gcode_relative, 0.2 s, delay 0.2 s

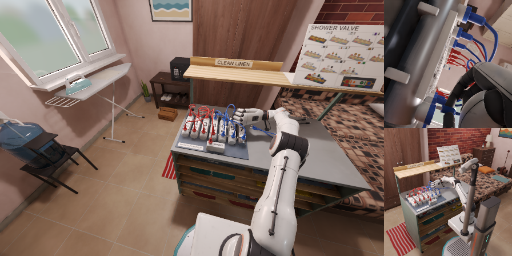R 805 65 968, 59 76 -28, -77 63 9, 0, tips 21 53 153, 27 80 156, 9 64 89, -14 61 79, -32 59 72. Base. Head 14 43. Camera 22 175 1541, 71 17 -69, 23 -97 0

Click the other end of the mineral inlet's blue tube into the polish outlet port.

G91 G1 X-0.5 Y-1.0 Z-1.2
